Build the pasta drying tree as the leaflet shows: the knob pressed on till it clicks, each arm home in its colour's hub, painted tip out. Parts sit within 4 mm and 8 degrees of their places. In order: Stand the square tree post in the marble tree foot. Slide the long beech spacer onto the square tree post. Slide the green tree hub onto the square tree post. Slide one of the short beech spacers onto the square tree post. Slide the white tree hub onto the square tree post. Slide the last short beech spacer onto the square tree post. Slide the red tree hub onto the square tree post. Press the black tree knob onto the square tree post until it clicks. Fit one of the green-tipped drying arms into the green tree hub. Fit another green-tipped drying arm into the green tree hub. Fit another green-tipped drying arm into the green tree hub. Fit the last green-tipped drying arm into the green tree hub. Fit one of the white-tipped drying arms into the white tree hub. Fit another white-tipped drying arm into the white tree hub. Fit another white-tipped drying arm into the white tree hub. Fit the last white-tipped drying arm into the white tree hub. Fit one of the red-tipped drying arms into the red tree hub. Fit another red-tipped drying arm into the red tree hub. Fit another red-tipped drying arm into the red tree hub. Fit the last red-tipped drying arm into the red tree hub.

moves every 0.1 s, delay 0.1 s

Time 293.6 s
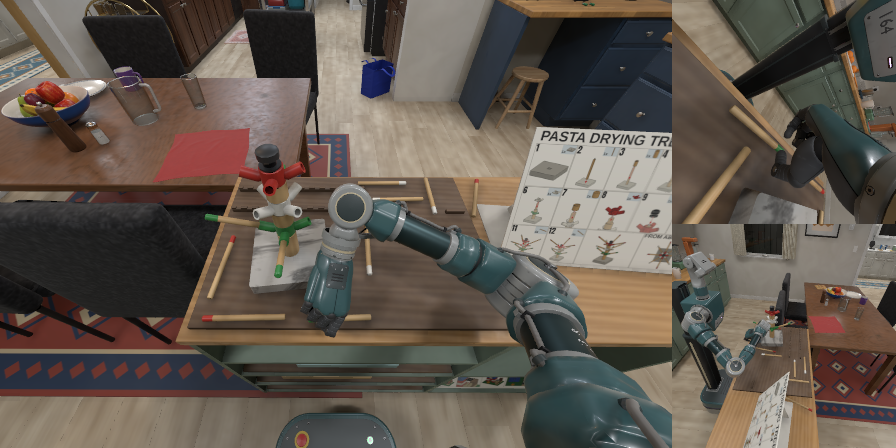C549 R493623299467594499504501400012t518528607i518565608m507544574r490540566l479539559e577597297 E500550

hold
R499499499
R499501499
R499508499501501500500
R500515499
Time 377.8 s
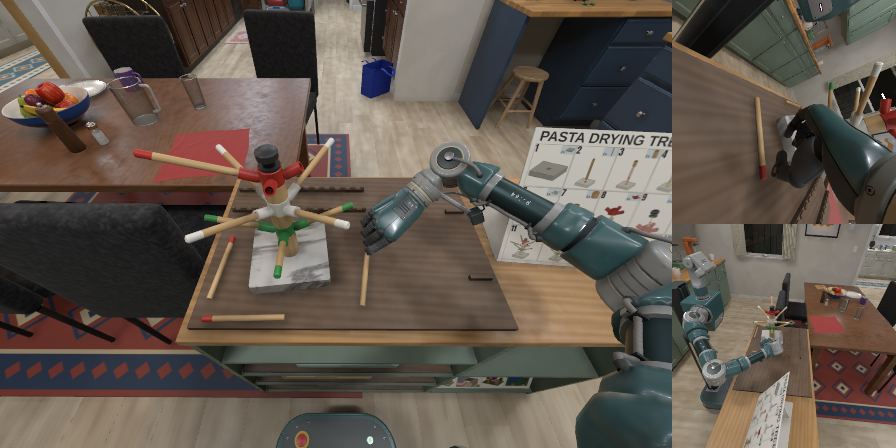C549 R520614334461592509433479429012t517528606i518566607m506544574r490540566l479539559e603574287 E500550

R510496495481527486500
R506501494481527487500
R498507492481527487500
R490511493481527486500
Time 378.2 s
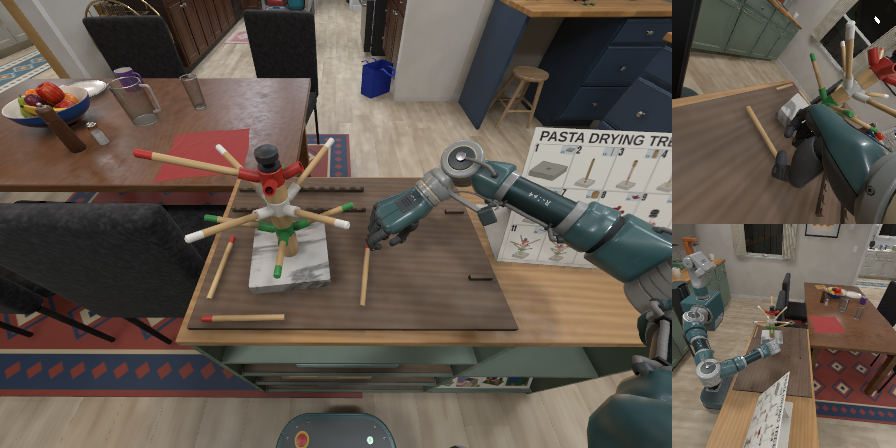C549 R524613332480598494409479465012t517528606i518566607m506544574r490540566l479539559e606570284 E500550

R485515493481527486500
R483517493482526487500
R482519493485522489500
R482520493489517491500
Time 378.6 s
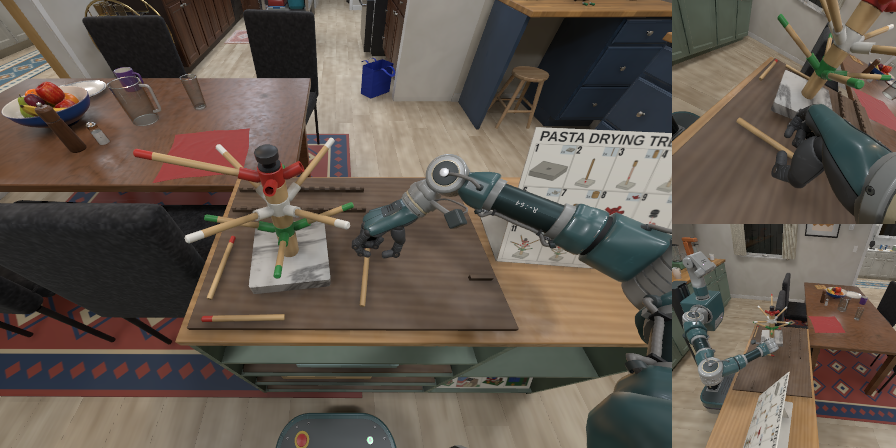C549 R519620328492596474400493505012t517528606i518566607m506544574r490540566l479539559e606569285 E500550

R488513495494510495500
R495505497
R499500499
R499500499500500500500
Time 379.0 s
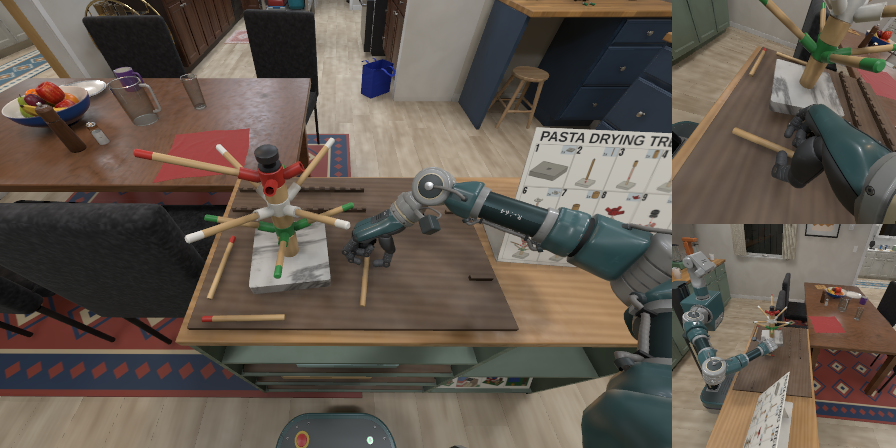C549 R515624327494594467401499517012t517528606i518566607m506544574r490540566l479539559e604570287 E500550

hold
R499504500
R499511500
R499516499
R498515499500499499500
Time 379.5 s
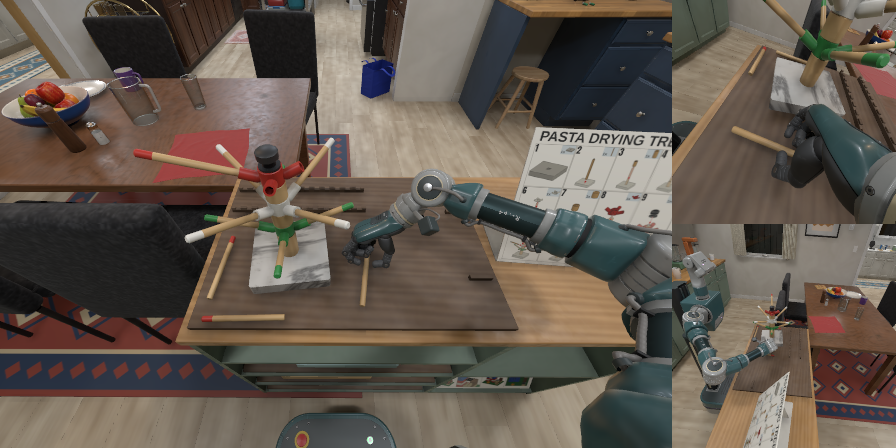C549 R515626327494594467401499517012t517528606i518566607m506544574r490540566l479539559e603571287 E500550

R499510499
hold
hold
hold
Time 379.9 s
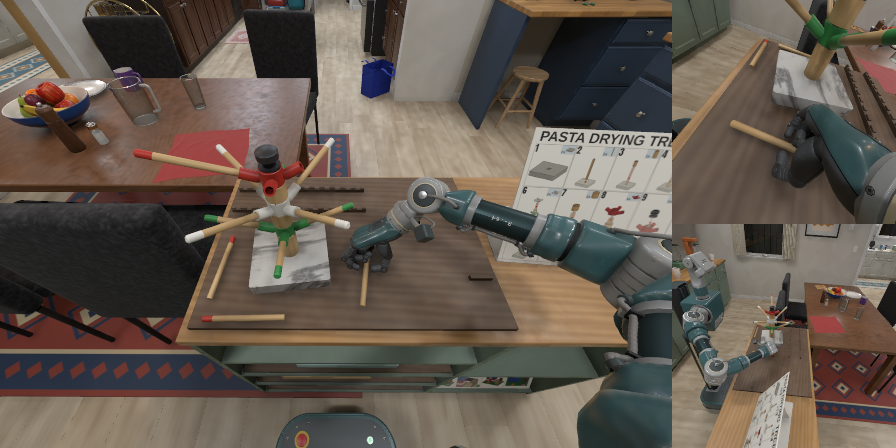C549 R515631327495594467401500516012t517528606i518566607m506544574r490540566l479539559e602572288 E500550

Rt501500501
Rt501501501i500499501
Rt500504501i500495501
Rt500504500i500495500
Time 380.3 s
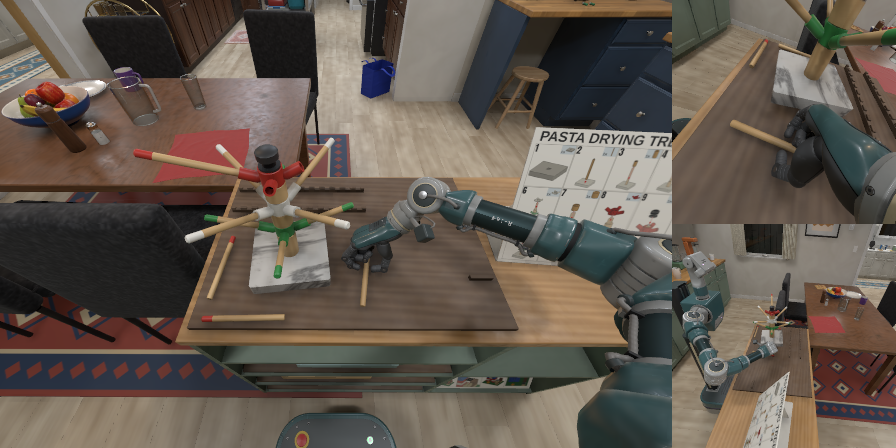C549 R515630327495594467401500516011t517529606i518566608m506544574r490540566l479539559e602572288 E500550

Rt500504500i500495500
Ri501494500
Rt500502500
Rt500502500i501495500
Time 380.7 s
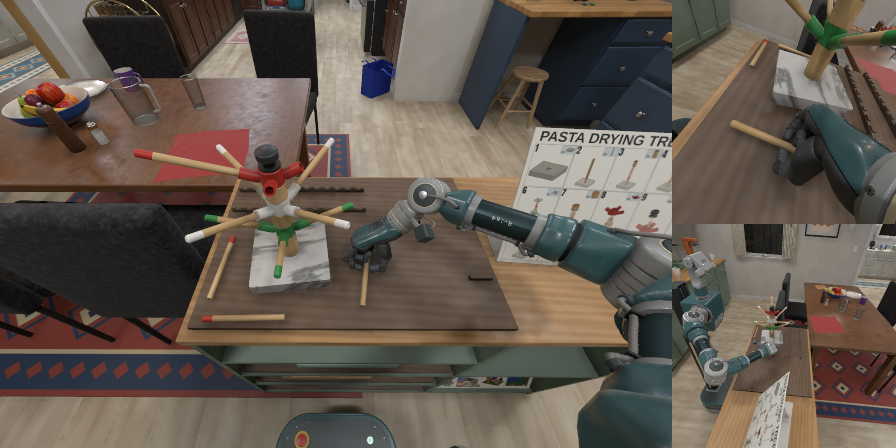C549 R515630327495594467401500516004t518533607i518560608m506544574r490540566l479539559e602572288 E500550

Rt500503500i501494500
Rt500499499i500498499
Rt500502498i500496497m500500498r500501499l500500499
Rt501506496i501494495m500500497r500500497l500500497
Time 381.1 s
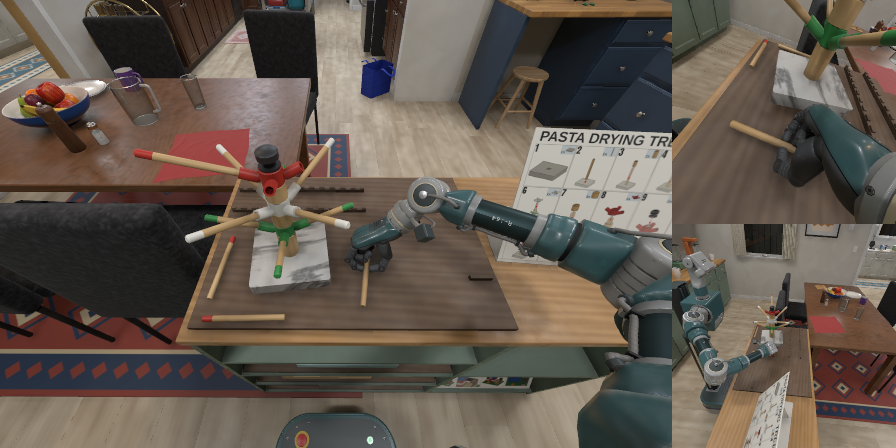C549 R515630327495594467401500516002t518533607i519557608m506544574r490540566l479539559e603572288 E500550

Ri501495497m500500497l501500497
Rt500504499i500496499m500500497r500500497
Rt500502500i500497500m500500497r500500497l501501498
Rt500502499m500500497l500500498
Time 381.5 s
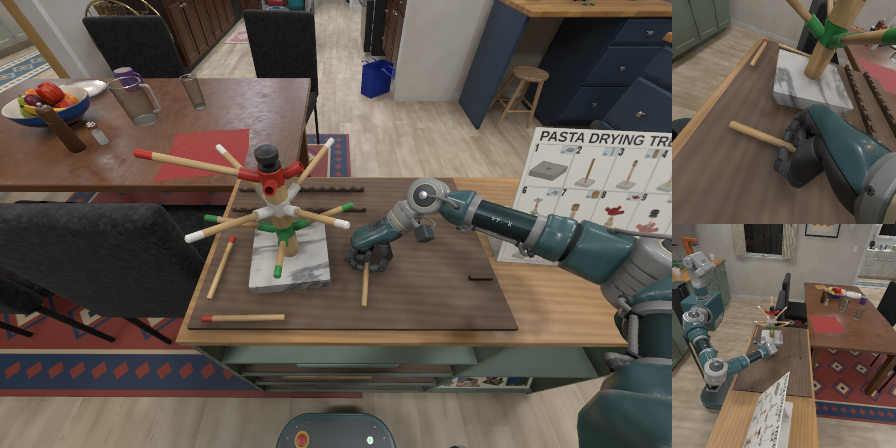C549 R515631327495594467401500516001t518534606i519556607m506544570r490540562l479539556e602572288 E500550

Rt500503498i501496498m500500497r500500497l500500498
Rt500504498m500500497r500500497l500500498
Rt500502498i501497498m500500497l500501498
Rt500502499r500501499
Rm500501499l500501499
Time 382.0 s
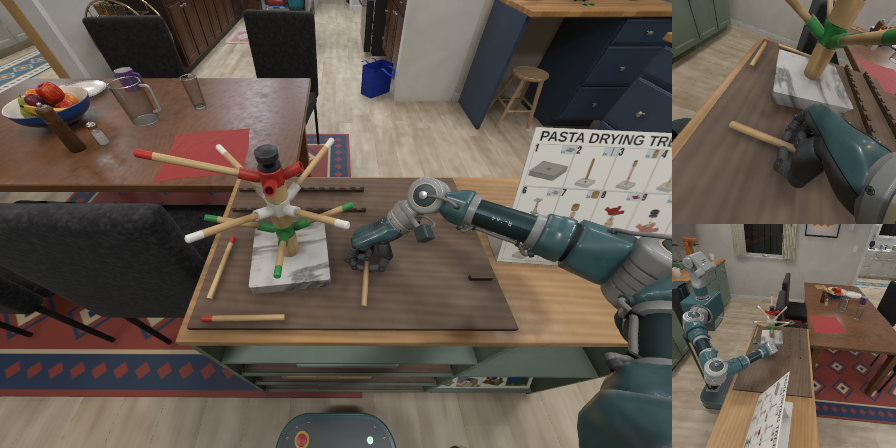C549 R515631327495594467401500516001t518534606i519556608m506544566r490540559l479540553e602572288 E500550

R499494499r500502500
R499486499
R502473501503497505500
R507462502506493510500
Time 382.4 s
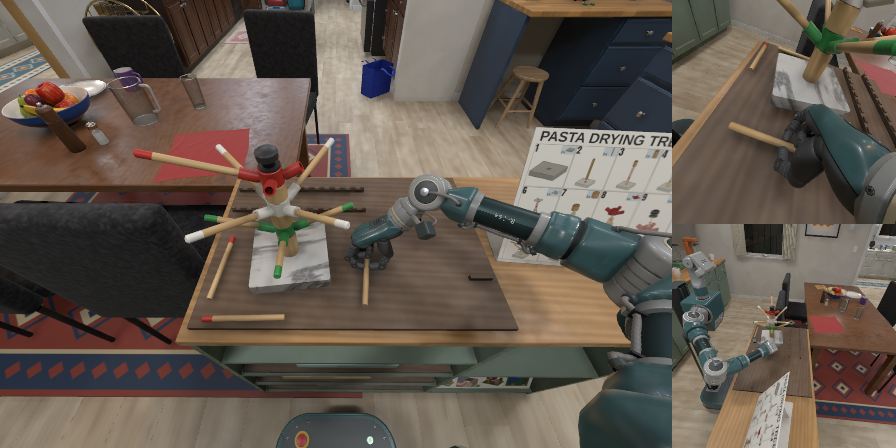C549 R515627327495594467401500516001t518534606i519556608m506545565r490542558l478541552e603571288 E500550

R514456505510489517500
R519454506512486523500t500503498
R522457508515486527500t500504498i500495498r499501499
R522461508516487529500m500500499r499501498l500501499
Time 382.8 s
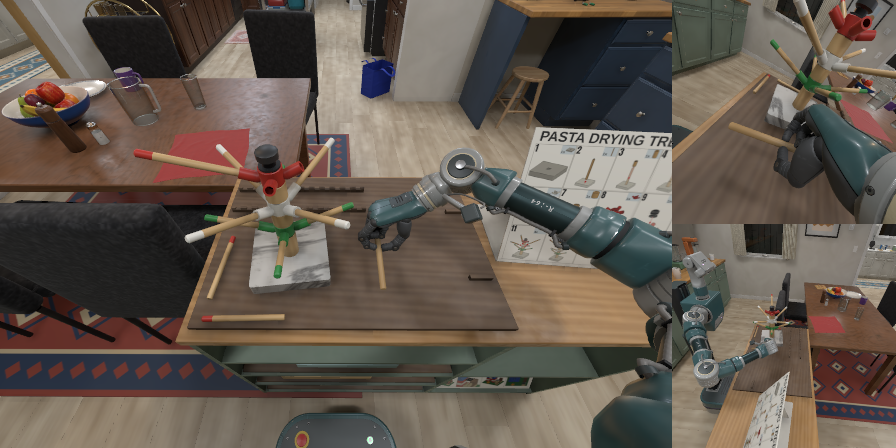C549 R521610330475594478404474498001t518534606i519556608m506545565r490542558l478541552e608569282 E500550

R521465507518489530500t501505497i501494497m500500498
R520467506518491531500t501506497i501493496
R517468506519495532500t501507497
R514468506519498532500r500500499
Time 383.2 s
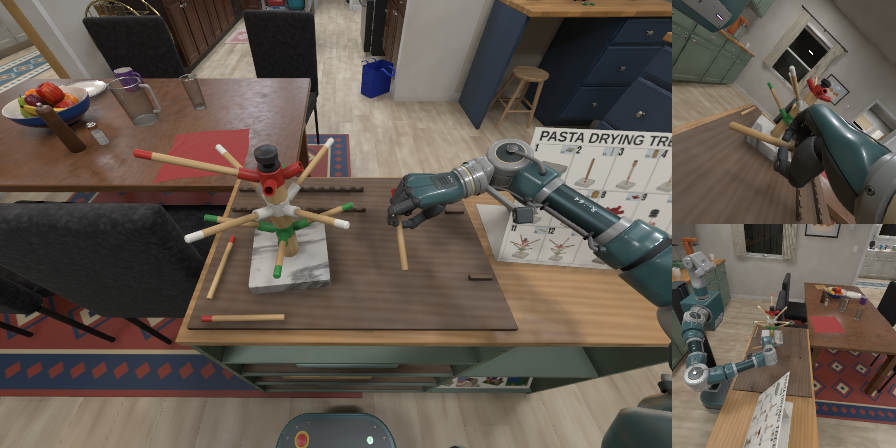C549 R528595333440580495423441475001t518535606i519556608m507545563r490543557l478542551e612572274 E500550

R511468506519502532500
R507469505519505531500l500500499
R500469504519509530500
R495469504519513529500e502514485
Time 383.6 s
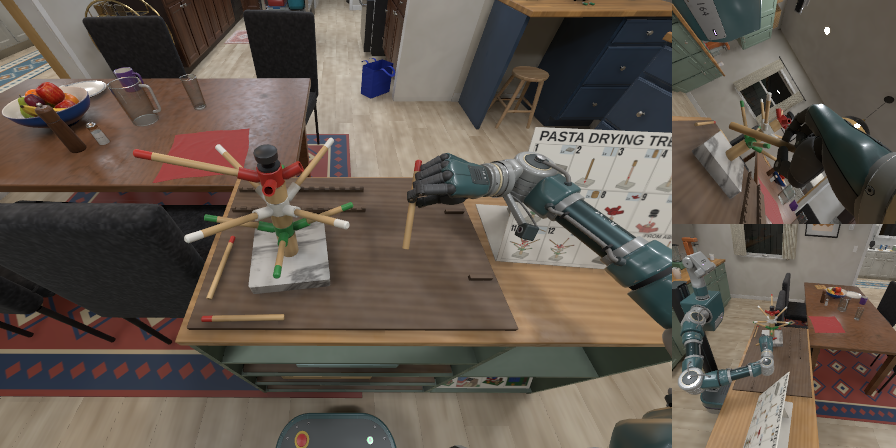C549 R531581337413546516452423458001t518535606i519556608m507545563r490543556l478542551e613577268 E500550

R489468503518516528500e501515485
R483469502517519527500
R475469501516522525500
R470469501515525523500
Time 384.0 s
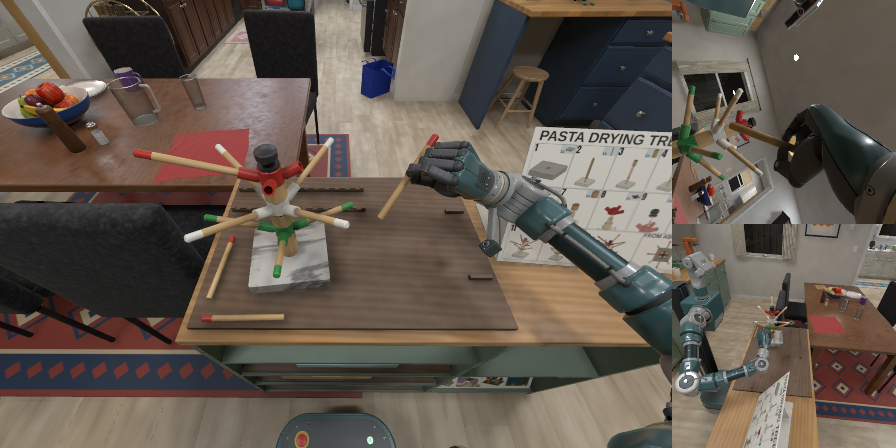C549 R527566339410504543471420447001t518535606i519556608m507545563r490543556l478542551e614583262 E500550

R464468501513527520500
R461468501510527517500
R460478499507521512500
R462492498504513507500
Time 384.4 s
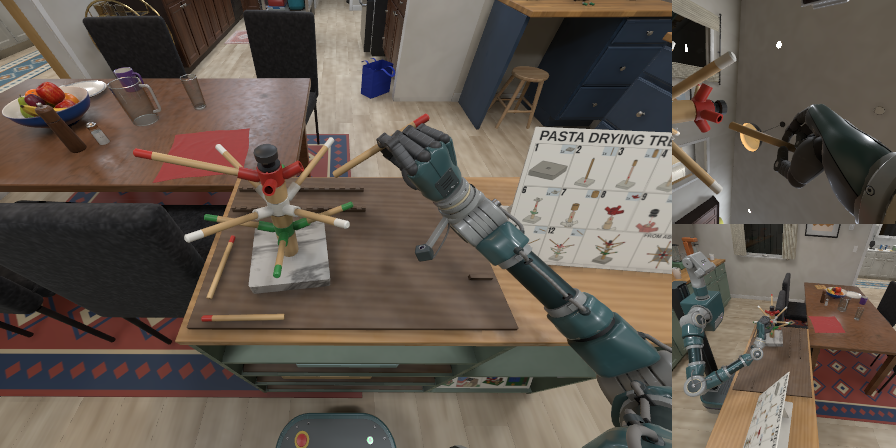C549 R514553341433475570472422445001t518535606i519556608m507545563r490543556l478542551e605600260 E500550

R474500498502506503500
R488501498t501504498i501495498
R498500498i501496498
Rt500502499i500497499l501500501
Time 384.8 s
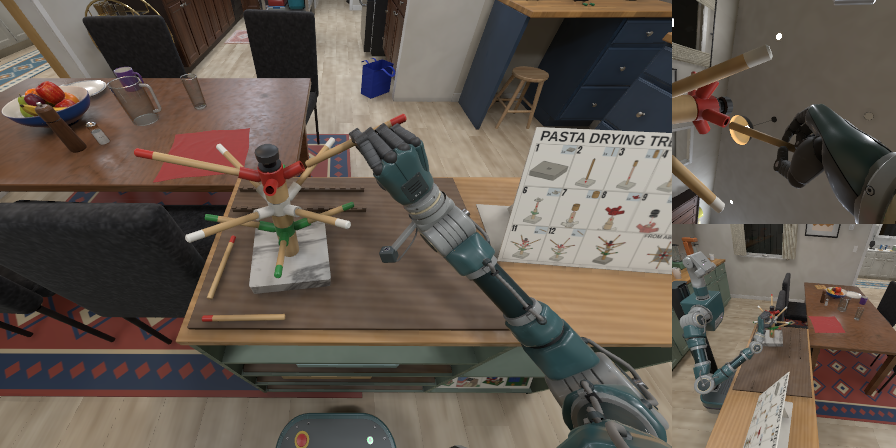C549 R506552341440470574471422445001t518534606i519556608m507545563r490543556l478542551e595611263 E500550

Rm500500501r500500501
hold
Rr500500501l501500501
R498500499
hold
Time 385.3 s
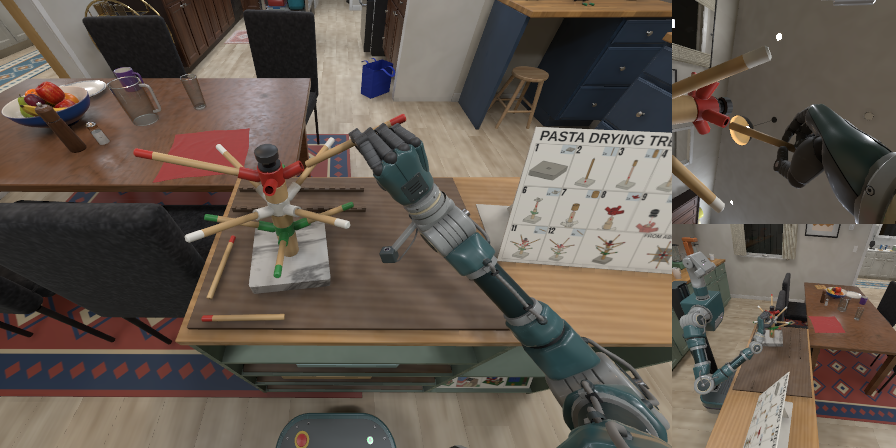C549 R506552341440470574471422445001t518534606i518556608m506545564r490543557l479542552e595611263 E500550

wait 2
R497499501499498500500
R496498502498497500500
R494499502
R493501499
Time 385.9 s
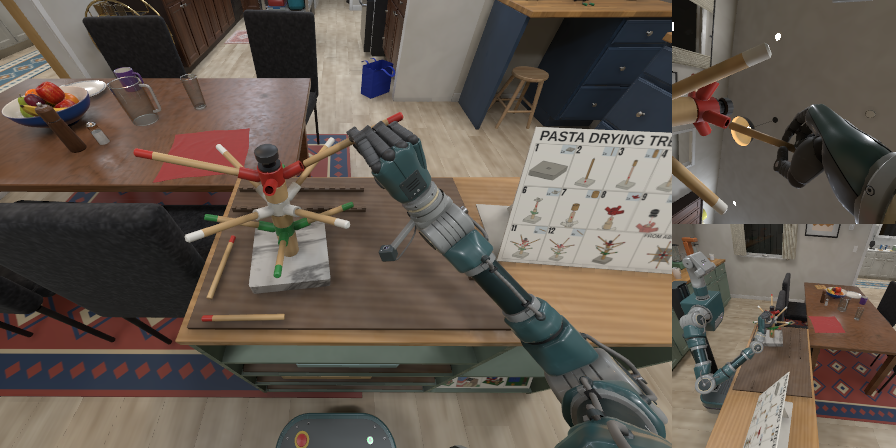C549 R505552342438471573472421445001t518534606i518556608m506545564r490543557l479542552e594611264 E500550

R492502498
R493502497
R495502498
hold
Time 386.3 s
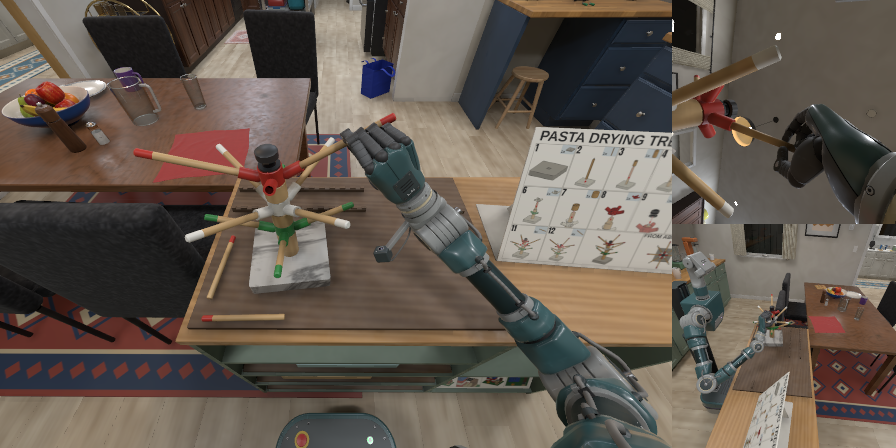C549 R502553342438471573472421446001t518534606i518556608m506545564r490543557l479542552e593612265 E500550

hold
hold
R494502498500499500500
R489505498
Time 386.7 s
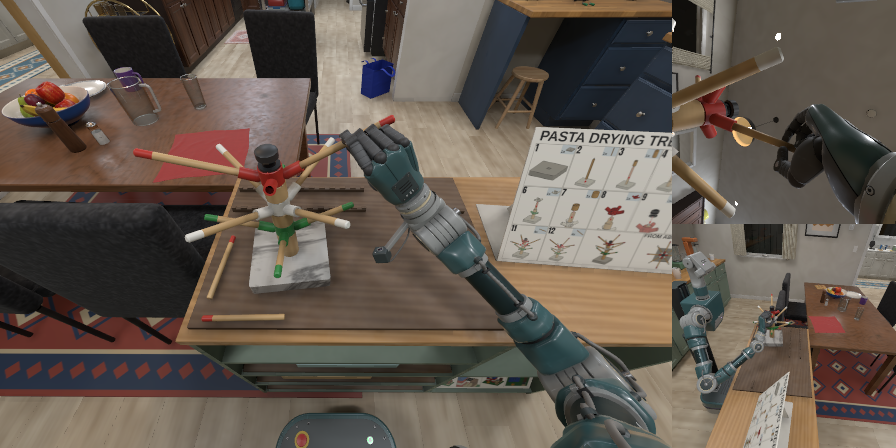C549 R502553342438471573472421446001t518534606i518556608m506545564r490543557l479542552e593612265 E500550

R486507496500501501500
R487506495500503501500
R491504495
hold
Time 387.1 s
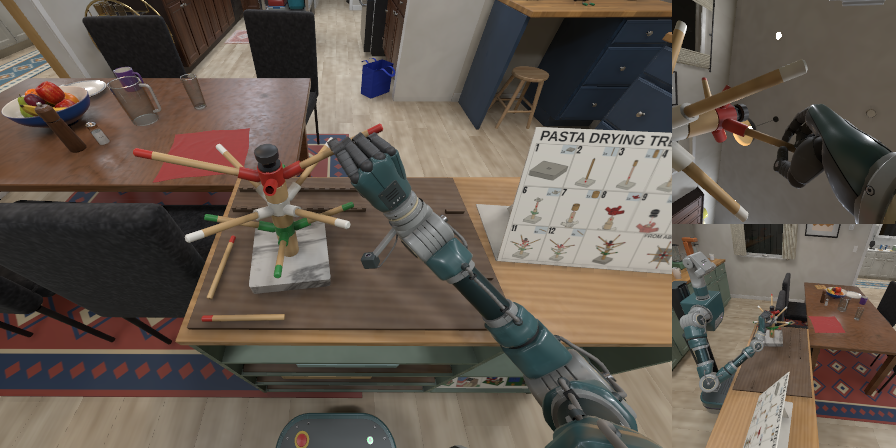C549 R497555340440471574472420446001t518534606i518556608m506545564r490543557l479542552e589615264 E500550

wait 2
Rm500500501
Rt500501499i500498499
Rt500499500i500501500m500500499
R499499499m500500499
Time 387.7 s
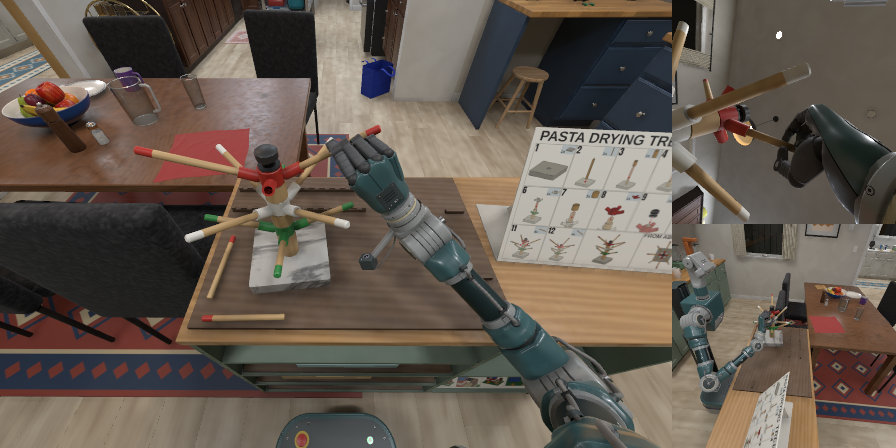C549 R497556340440471574472421446001t518534606i518556608m507545565r490543557l479542552e588616264 E500550

Rt500498500i500502500
Rt500497500
Rt500496501i499503500
Rt500494501i499507499m500499504r500498503l500498502
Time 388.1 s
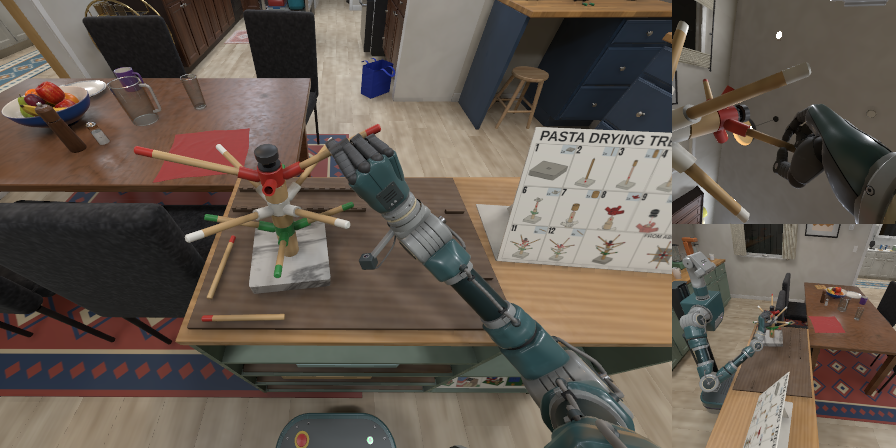C549 R497555340440471574472420446005t518532606i518559608m507545564r490543557l479542552e588616264 E500550

Rt500496500m500499507r500498504l501498503
Rm500499507r500500504l500499502
Rt500501499m500500506r500500504l500499505
R507501491m500500504r500501503
